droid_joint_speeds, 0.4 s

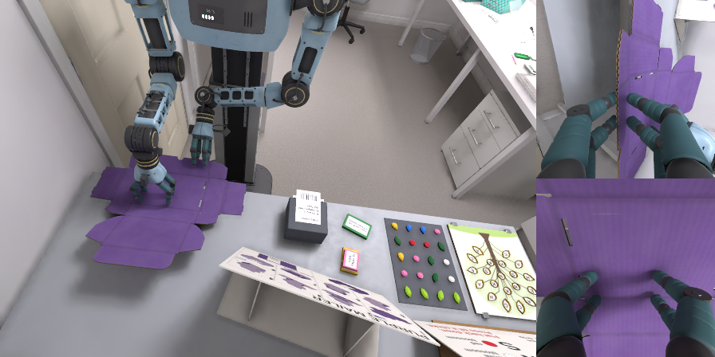R joints -6 -6 -4 99 -7 -83 -88, 408 -185 801, 17 0 -99, -1 100 0, 70, tips 19 -44 131, 19 43 131, -19 43 131, -19 -43 131. L joints 4 1 -91 80 -48 -84 -81, 262 -77 811, 79 1 -62, 62 0 79, 7, tips 18 9 130, 19 -14 133, -19 -15 132, -19 9 130. Torso joints 818. Base. Camera 860 129 1582, -59 4 -81, -8 99 10

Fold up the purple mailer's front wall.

[0.00, 0.00, 0.00, 0.00, 0.00, 0.00, 0.00, 0.39, 0.000, 0.000, 0.000, 0.000, 0.000, 0.000, 0.000, 0.000, 0.000, 0.000, 0.000, 0.000, 0.13, 0.03, 0.45, 0.41, 0.75, -0.06, -0.64, 0.80, 0.000, 0.020, 0.002, 0.000, -0.024, 0.000, 0.000, -0.024, 0.000, 0.000, 0.017, 0.003, 0.000, 0.000, 0.000, 0.000]
